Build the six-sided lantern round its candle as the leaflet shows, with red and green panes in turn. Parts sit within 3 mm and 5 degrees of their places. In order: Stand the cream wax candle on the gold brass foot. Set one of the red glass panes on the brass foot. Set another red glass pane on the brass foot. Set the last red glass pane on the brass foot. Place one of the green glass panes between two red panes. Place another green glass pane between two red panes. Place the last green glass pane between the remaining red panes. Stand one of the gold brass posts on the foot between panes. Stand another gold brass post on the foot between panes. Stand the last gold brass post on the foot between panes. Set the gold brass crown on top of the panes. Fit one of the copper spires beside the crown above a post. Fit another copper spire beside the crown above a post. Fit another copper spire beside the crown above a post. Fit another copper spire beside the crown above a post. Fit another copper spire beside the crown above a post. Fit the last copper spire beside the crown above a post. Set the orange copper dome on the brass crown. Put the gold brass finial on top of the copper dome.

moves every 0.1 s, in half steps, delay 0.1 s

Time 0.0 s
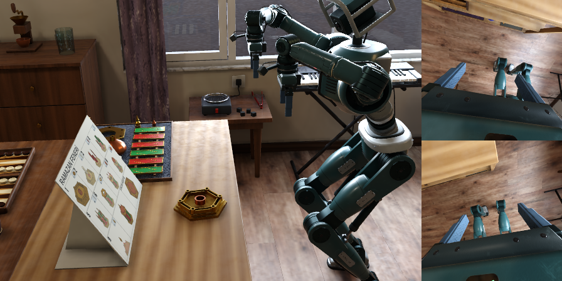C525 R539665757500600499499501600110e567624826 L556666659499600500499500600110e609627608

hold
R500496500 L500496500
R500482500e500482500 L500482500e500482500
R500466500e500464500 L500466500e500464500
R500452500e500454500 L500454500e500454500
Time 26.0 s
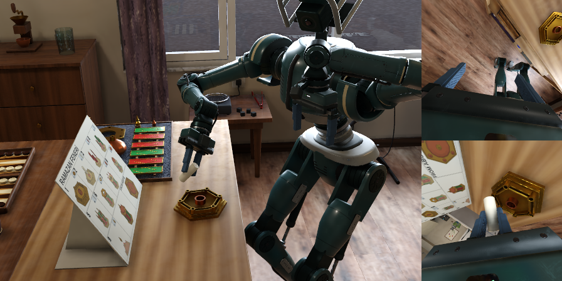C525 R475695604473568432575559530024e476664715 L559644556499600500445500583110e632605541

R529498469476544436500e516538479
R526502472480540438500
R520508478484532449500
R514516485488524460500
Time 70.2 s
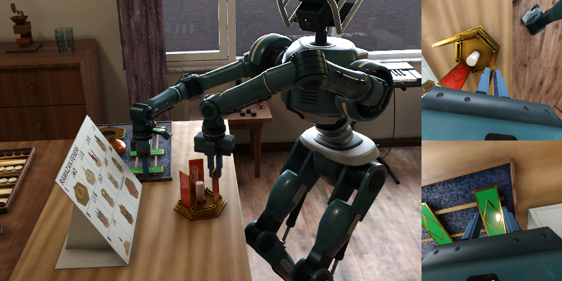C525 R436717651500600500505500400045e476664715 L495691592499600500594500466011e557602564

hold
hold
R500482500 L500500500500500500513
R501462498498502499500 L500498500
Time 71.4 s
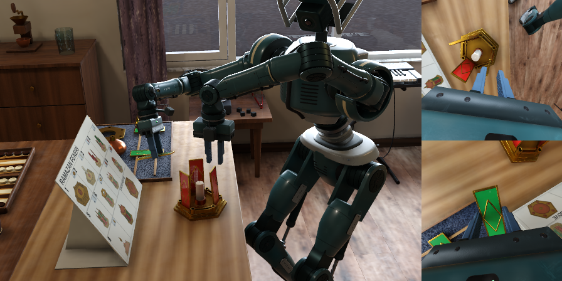C525 R449700646519591464472470409045e479664727 L495678593499600500593501464024e560597565

R549470480468528460500 L484444563501530498500
R548470481468526457500 L479446575500536497500
R546468483470524454500 L479448582500540500500
R546468483471522452500 L479448582500542500500
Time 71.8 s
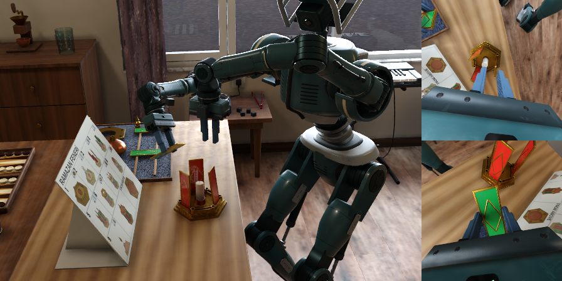C525 R459693641533571438444462426045e484668735 L492666606500600500584500445024e557594572

R549466482471518452500 L480450581500542500500
R551466484472516451500 L480454581500540500500
R549464485474514449500 L481460576500536500500
R552462485474512449500 L482470569500532500500
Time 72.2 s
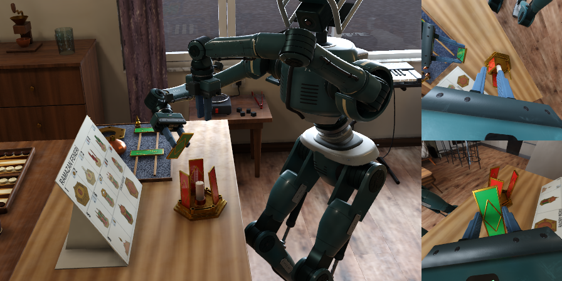C525 R470686638543542420422473444045e490673741 L488655624500600500563500422024e551593583

R554462483475508450500 L488498549502524501500
R554462486477504454500e536540503 L492528527502514501500
R545468487483502466500 L498542509
R535476491489500479500 L500540503
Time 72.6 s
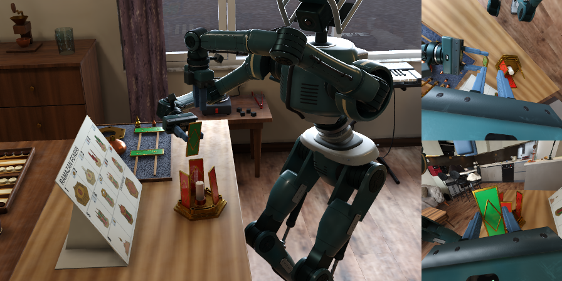C525 R481678634547509412412494452045e498681744 L485654635500600500548500412024e547595591

R518486496494500488500 L500524500500500500500
hold
hold
R500500500
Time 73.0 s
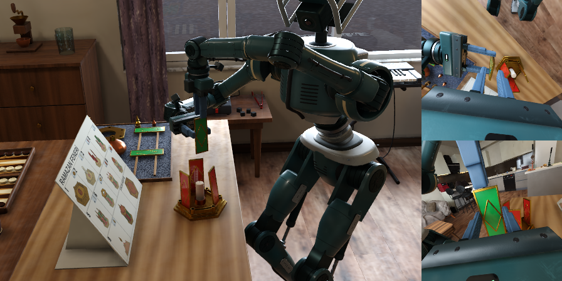C525 R485674633547499412412501453045e500683744 L485660635500600500547500412024e546597591

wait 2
L498514499
L498530499500500500489
L500536500e494508501
L500530500
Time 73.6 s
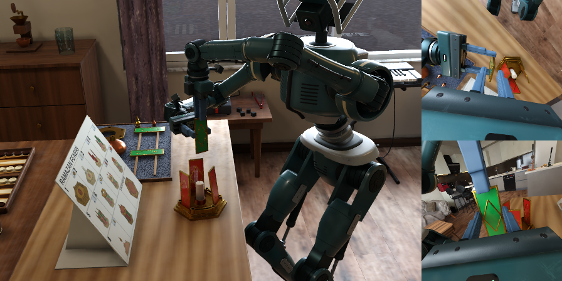C525 R485674633547500412412500453045e500683744 L485663635500600500547500412021e545598590

L502516501
hold
hold
L500500500500500500487
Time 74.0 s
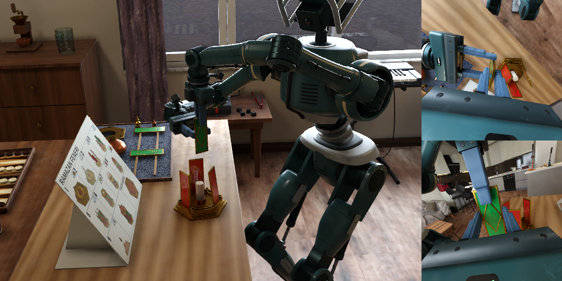C525 R485674633547500412412500453045e500683744 L485667635500600500547500412013e545599591

hold
hold
hold
hold
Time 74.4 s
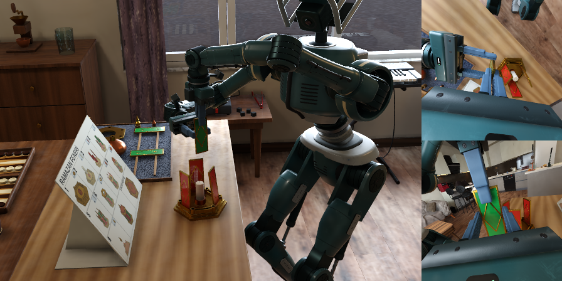C525 R485674633547499412412500453045e500683744 L485667635500600500547500412004e545599590

hold
R500500500500500500511
hold
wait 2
R495500509 L503500490
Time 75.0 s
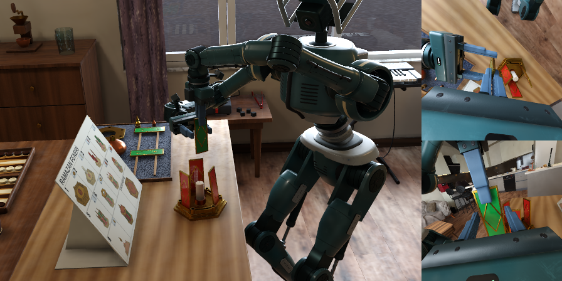C525 R485674633547499412412500453056e501683744 L485667635500600500547500412004e545599590

R486500525 L511500476500498500500
R471506543505500509500 L498502460500488500500
R456518557513498528500 L470508451500470500500
R448526561520496543500 L439518442500454500500
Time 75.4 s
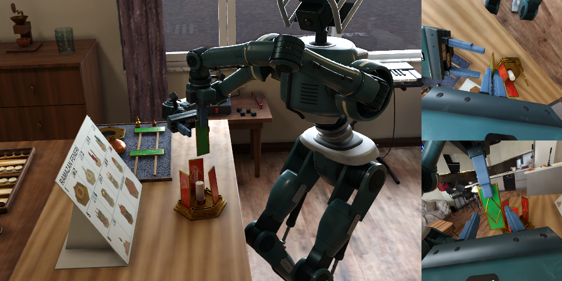C525 R482675638547502412412499453056e501681747 L486667630500600500550500414004e546598587

R443532557523494548500 L416528435500442500500
R445534551526490551500 L418536426500436500500
R448534548528488552500 L434542416499438502500
R450530548528486552500 L460544421499448502500
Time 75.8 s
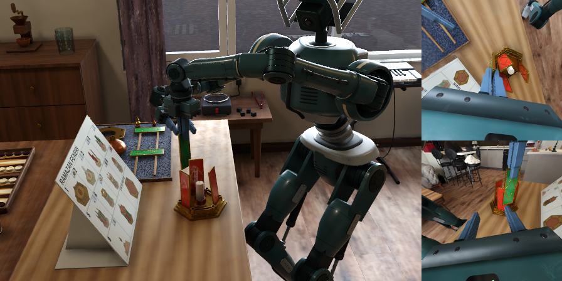C525 R469682652544537418420475445056e495668752 L469674614501600501584500445004e539612591

R452530546528482552500 L490544441499464502500e498534473
R453530544529478548500 L510540465497480500500
R453528544530476546500 L519532482
R452528546531474545500 L516522492
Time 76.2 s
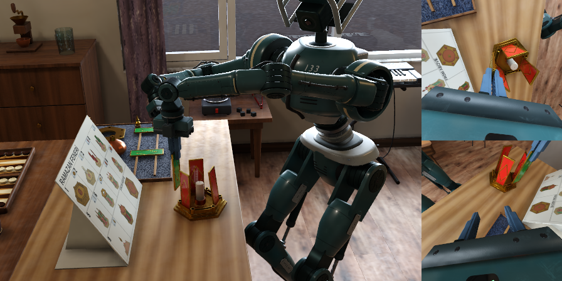C525 R460688661537564433438463431056e492663752 L466682604500600500594500466004e539616586

R452528546532474543500 L510510497
R452528546534472541500
R450526548535468540500
R448528551536466535500
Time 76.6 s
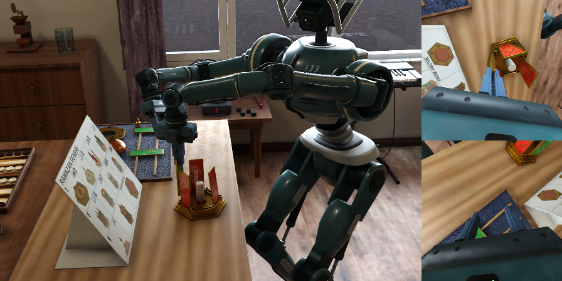C525 R450694671523588458465467412056e488660748 L469685603500600500594500466004e540616583

R445532551538466532500
R449536549536470528500
R457540542533472523500
R468542531525480517500
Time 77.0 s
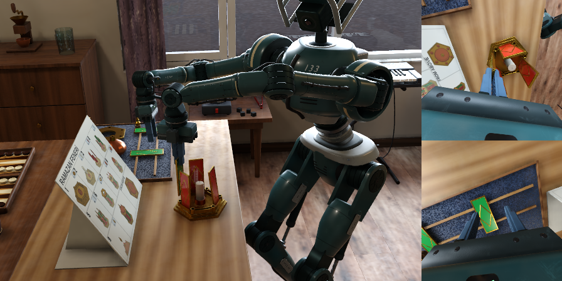C525 R439700682507599488494488401056e484659744 L469685603500600500594500466004e540616584

R483540515513490510500
R495530504505496504500
R500514500
hold
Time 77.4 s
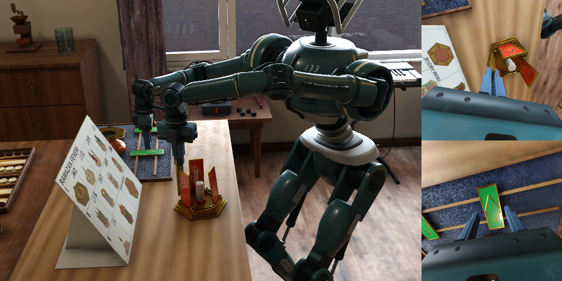C525 R435709686500600500505500400056e484660742 L469685603500600500594500466004e540616584

hold
R500500500
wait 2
L500502500
L498504499
L498506499
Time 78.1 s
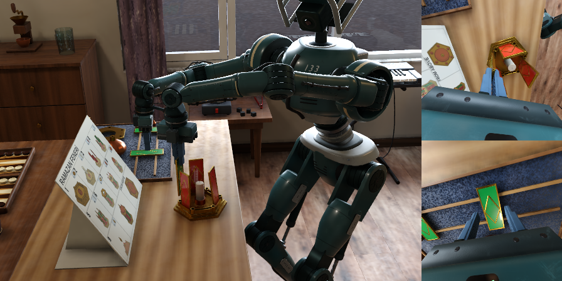C525 R435709686500600500505500400056e484661742 L469685603500600500594500466004e540616584

L500508500
L500508500
L501508498
L503506500
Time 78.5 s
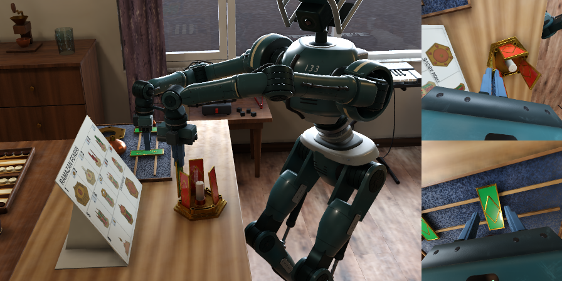C525 R435709686500600500505500400056e484661742 L468687603500600500594500466004e540617584

L506504499
L507500498
L508500496
L507500498
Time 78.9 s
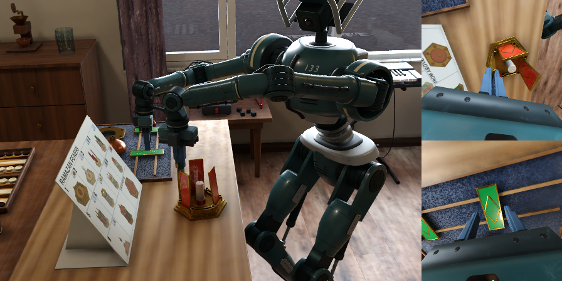C525 R435709686500600500505500400056e484661742 L469688602500600500594500466004e540617582

L503502500
L500504500
L500508500
L500508500
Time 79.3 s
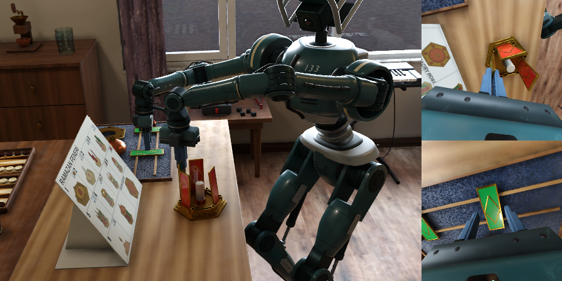C525 R435709686500600500505500400056e484661742 L470688602500600500594500466004e541616582

L500510500
L500510500
L500508500
L500508500
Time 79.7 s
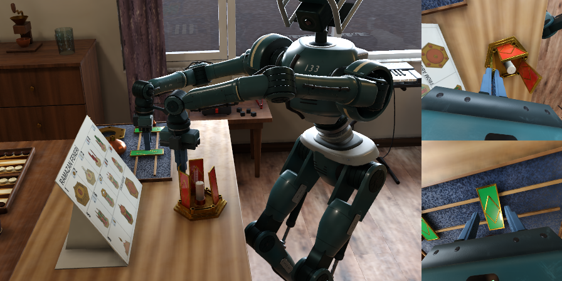C525 R435709686500600500505500400056e484661742 L470690602500600500594499466004e540617581

L500510500
L500508500
hold
L500500500
hold
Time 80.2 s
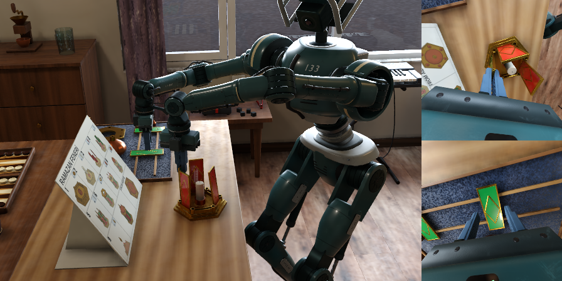C525 R435709686500600500505500400056e484661742 L470691602500600500594500466004e540618581

hold
hold
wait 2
R500518500 L500502500500500500510
R499534502 L500502500500500500507
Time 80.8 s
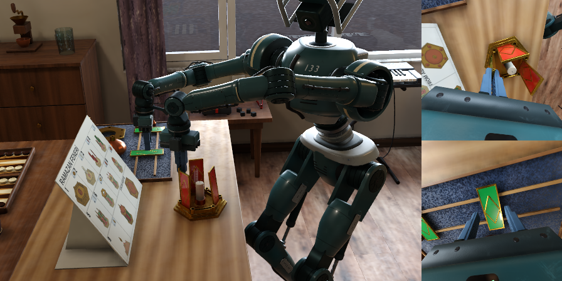C525 R435709686500600500505500400056e484661742 L470691602500600500594500466004e540618581

R499540502
R500534500
R500520500
hold
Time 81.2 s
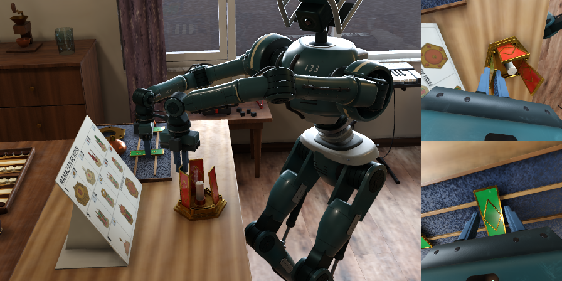C525 R435717686500600500505500400056e485663742 L470692602500600500594500466011e540618581

R500500500
R500500500500500500460
R500500500500500500460
R500500500500500500460
R500500500500500500460
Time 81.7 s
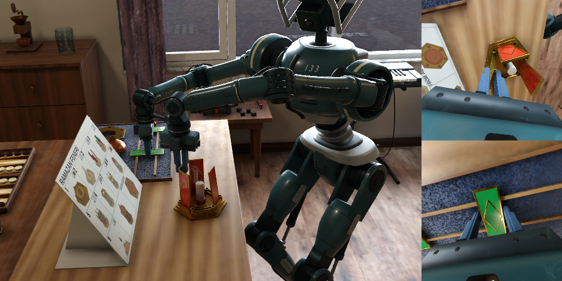C525 R434717687500600500505500400046e485663742 L470692602500600500594500466011e540618581

R500500500500500500490
R500500500500500500490
R500500500500500500490
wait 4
R500482500 L500500500500500500513
R501462498498502499500 L500498500
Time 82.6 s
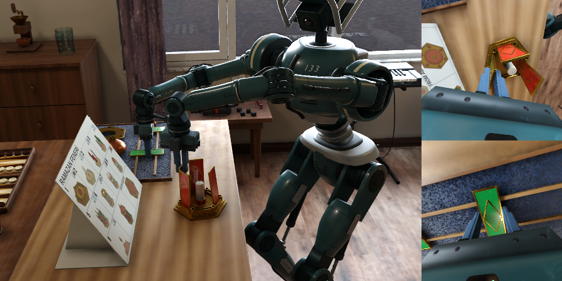C525 R434717687500600500505500400045e485663742 L470692602500600500594500466011e540618581

R509450489492506497500 L500488500
R523450477485514491500 L500476500
R539452459474524482500 L500466500
R552456447465530473500 L500458500
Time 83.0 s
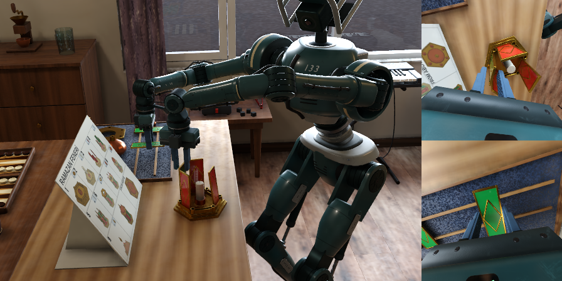C525 R438707683504600492497492400045e485661743 L470688602500600500594500466024e541617581

R557462443463532469500 L502454501
R557468443463532466500 L502448507502504501500
R554470443463532463500 L510446520502512501500
R552470447465532460500 L514442534500522500500
